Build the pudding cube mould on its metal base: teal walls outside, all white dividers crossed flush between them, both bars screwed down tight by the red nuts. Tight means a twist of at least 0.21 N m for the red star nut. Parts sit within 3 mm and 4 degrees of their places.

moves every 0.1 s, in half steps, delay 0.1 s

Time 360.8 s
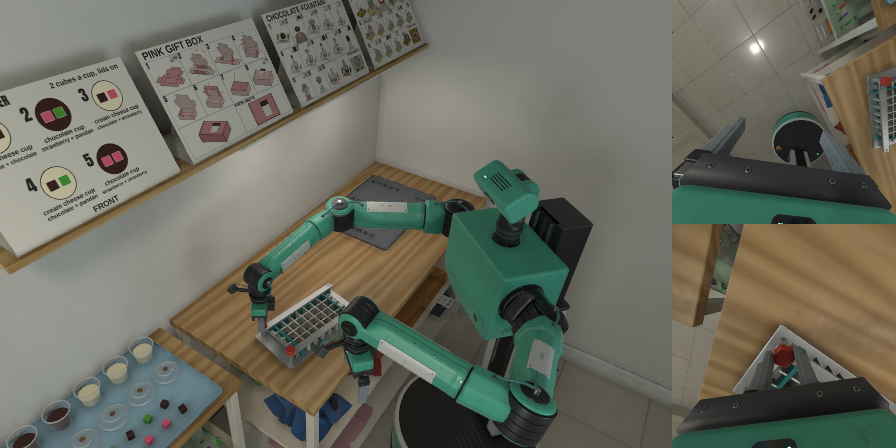C536 R448814537500600500506500600030e511745605 L521754441500600501475500597110e601713395

R500498503500606500500
R500498503497604500500
R500498503499604502500
R500498503500606500500
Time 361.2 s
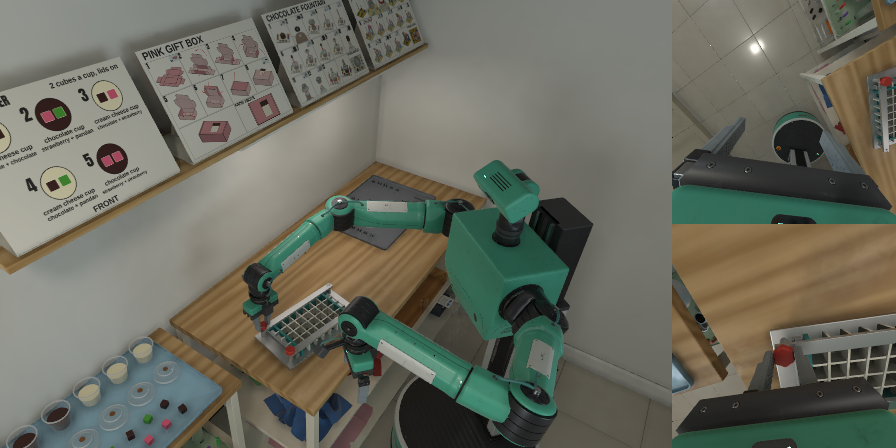C536 R448814537499600500575500566030e511745605 L521754441500600501475500597110e601713395

R500498503500606500500
R500498503500606500500e501494493
R500498503500604500500
R500498503500606500500
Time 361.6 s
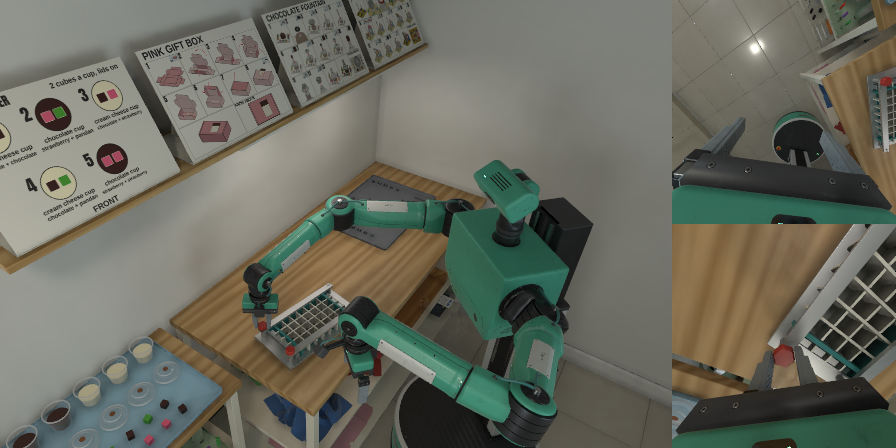C536 R448814537499600500600501492030e511744605 L521754441500600501475500597110e601713395

R502498504500604500500
R502498504500604500500
R502498504500606500500
R500498503499606502500
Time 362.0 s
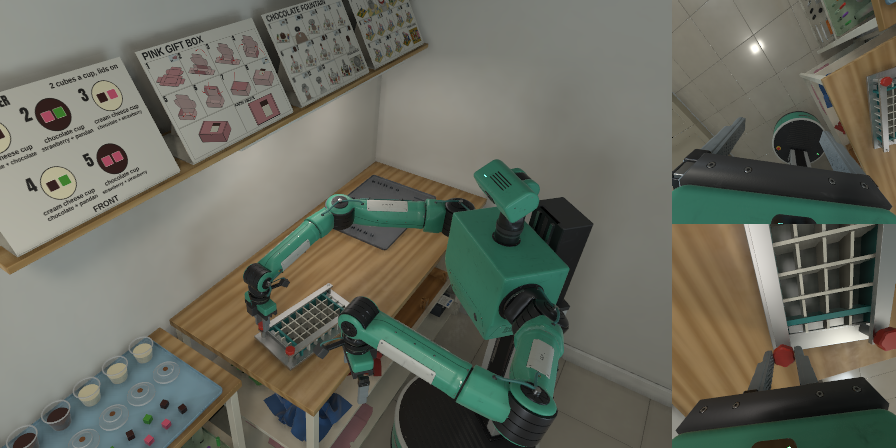C536 R448814537499600500563501423030e511743605 L521754441500600501475500597110e601713395

R500498503497606500500
R500498503498606499500e502494491
R502498504500606500500
R500498503500608500500
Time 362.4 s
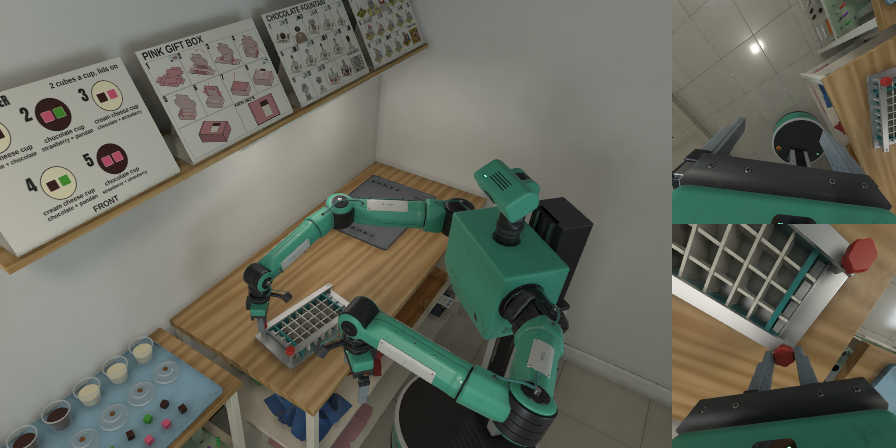C536 R448814537500600500489500401030e511742605 L521754441500600501475500597110e601712395

R500498503500606500500
R500498503500604500500
R500498503500604500500
R500498503500604500500
